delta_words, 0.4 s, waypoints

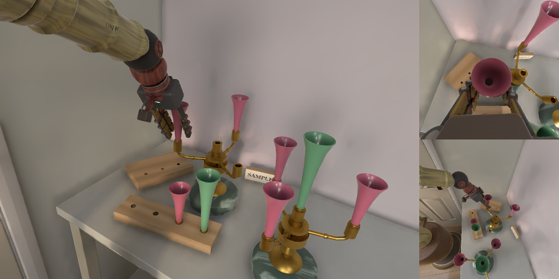R -65 346 700, 23 85 47, 95 -9 -31, 43. Base. Camera 579, 3 47 88, 100 -7 0

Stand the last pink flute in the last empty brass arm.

R left 19 up 34 near 106 cw 1 open 3
